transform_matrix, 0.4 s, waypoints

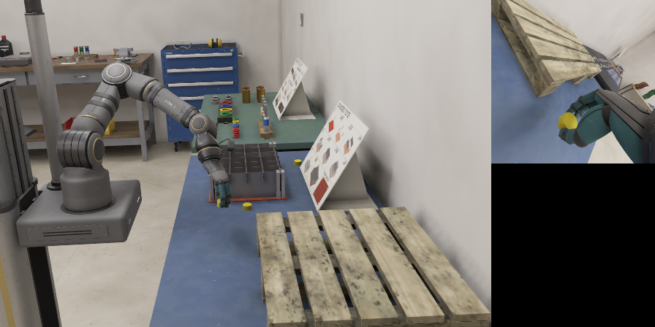R 434 -48 901, 0 -1 -100, 29 -96 1, 23, tips 13 22 104, 20 59 105, 5 57 105. Base. Camera 458 -1344 1444, 3 95 -32, 100 -5 -3
matrix: 0.957 0.291 0.003 0.434 0.291 -0.957 -0.005 -0.048 0.002 0.006 -1.000 0.901; gripper: 0.023; thumb: 0.013 0.022 0.104; index: 0.020 0.059 0.105; middle: 0.005 0.057 0.105
base: 0.000 0.000 0.000

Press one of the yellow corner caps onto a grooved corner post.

matrix: 0.957 0.289 -0.001 0.416 0.289 -0.957 -0.004 0.128 -0.002 0.004 -1.000 0.926; gripper: 0.009; thumb: 0.014 0.034 0.101; index: 0.019 0.051 0.104; middle: 0.005 0.052 0.103
